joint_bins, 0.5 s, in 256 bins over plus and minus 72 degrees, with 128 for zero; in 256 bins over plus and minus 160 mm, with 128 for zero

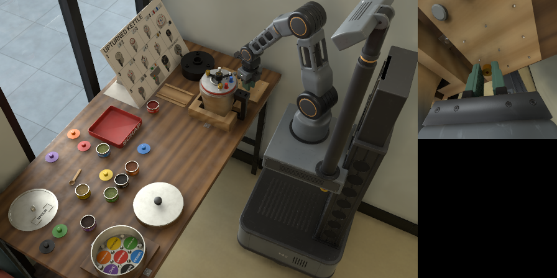R joints 21 14 133 0 33 4, 366 -117 62, 0 0 -100, -42 -91 0, 18. Torso joints 432. Base. Camera -59 1211 1420, 26 -57 -78, -91 -42 0

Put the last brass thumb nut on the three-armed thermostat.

128 103 118 128 163 127 0 128 128 128 128
